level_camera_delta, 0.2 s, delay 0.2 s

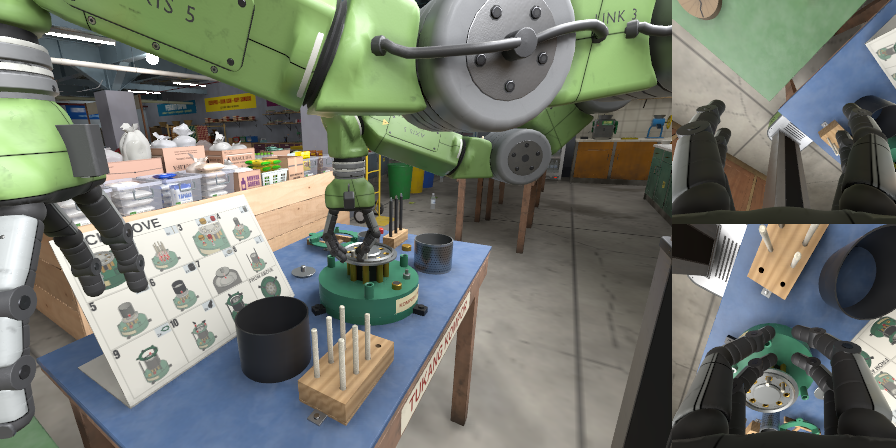R 22 236 613, 1 100 1, -100 1 2, 17, tips 18 -17 147, 18 16 146, -18 16 147, -18 -16 147. L -195 127 203, 0 100 0, -15 0 99, 126, tips 18 74 147, 18 -74 147, -18 -74 147, -18 74 147. Base. Camera 1186, -1 28 96, 100 4 0

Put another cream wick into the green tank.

R477544421499494500501t500500500i500501500m500500500r500500500 L500500500 B500500500
